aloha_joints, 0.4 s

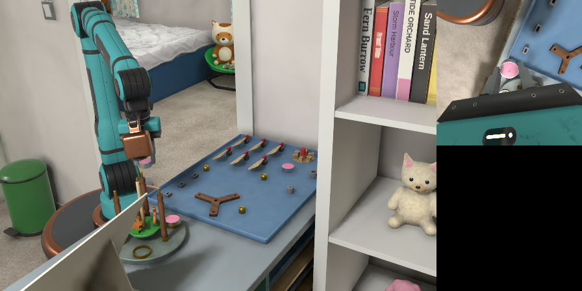R joints 34 -14 119 1 75 21, 431 -248 907, 1 1 -100, 83 56 1, 36. Camera 1265 -1148 1494, -49 76 -42, 85 52 -6
[0.597, -0.242, 2.072, 0.014, 1.306, 0.374, 0.33]

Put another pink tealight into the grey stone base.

[0.767, -0.054, 1.910, -0.001, 1.282, 0.572, 0.28]
